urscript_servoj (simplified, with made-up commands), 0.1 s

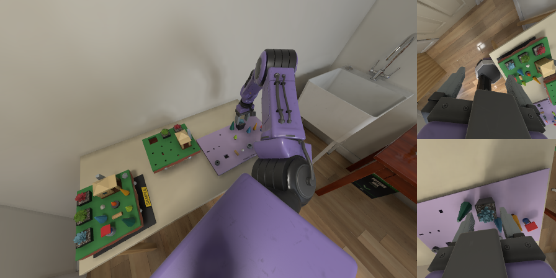R joints 128 44 -29 76 14 -48 -20, 392 -645 86, 0 1 -100, -34 -94 -1, 60. L joints 153 85 46 117 54 132 -167, 400 390 342, 0 0 -100, 50 -87 0, 94. Torso joints 831. Base. Head -45 53. Camera 102 -53 719, 42 -43 -80, -71 -70 0
right: servoj([2.2321, 0.7621, -0.5128, 1.3195, 0.2493, -0.8351, -0.3446])
right: rq_move(93)
left: servoj([2.6670, 1.4788, 0.8057, 2.0355, 0.9510, 2.3045, -2.9164])
left: rq_move(0)
set_torso([0.831])
set_base([0.000, 0.000, 0.0000])
set_head([-0.7924, 0.9244])

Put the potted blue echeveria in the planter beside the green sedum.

right: servoj([2.1759, 0.7835, -0.4732, 1.3035, 0.2387, -0.7892, -0.3684])
left: servoj([2.6685, 1.4818, 0.8053, 2.0365, 0.9477, 2.3073, -2.9191])
set_base([0.000, 0.000, -0.0003])
